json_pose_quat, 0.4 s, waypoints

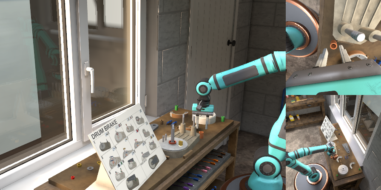R 400 105 796, 0 0 -100, 91 41 0, 38. Base. Camera -383 1784 1564, 54 -78 -31, -82 -57 1
{"arm": {"position": [0.400, 0.105, 0.796], "rotation": [0.000, -0.543, -0.840, -0.002], "gripper": 0.038}, "base": [0.000, 0.000, 0.000]}

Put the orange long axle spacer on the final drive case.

{"arm": {"position": [0.400, 0.106, 0.763]}}
